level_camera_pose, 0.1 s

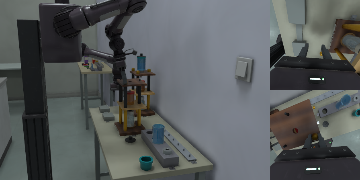R -53 283 1396, 22 98 1, 1 0 -100, 22. L -115 489 1744, 0 100 0, 96 0 26, 45. Base. Camera 602, 0 23 97, 100 -1 0
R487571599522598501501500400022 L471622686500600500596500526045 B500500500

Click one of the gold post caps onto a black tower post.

R487574599521598501501500400011 L472622686500600500596500526045
